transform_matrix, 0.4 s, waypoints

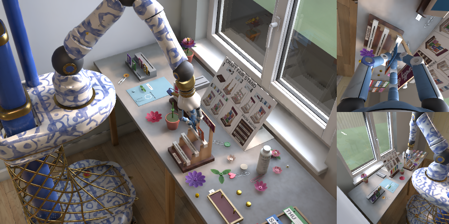R 437 -266 173, 16 -7 -98, 98 -10 17, 4, tips 0 -12 147, 9 5 146, -5 5 145. Base. Camera -213 -1244 1320, 35 64 -69, 88 -48 0
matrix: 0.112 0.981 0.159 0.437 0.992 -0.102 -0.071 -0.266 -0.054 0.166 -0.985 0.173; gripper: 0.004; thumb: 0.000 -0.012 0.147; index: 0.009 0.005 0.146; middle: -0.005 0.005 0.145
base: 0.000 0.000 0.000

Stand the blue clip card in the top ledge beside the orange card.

matrix: 0.111 0.981 0.160 0.438 0.992 -0.101 -0.072 -0.267 -0.054 0.166 -0.985 0.169; gripper: 0.000; thumb: -0.001 -0.006 0.144; index: 0.009 0.004 0.146; middle: -0.004 0.001 0.143
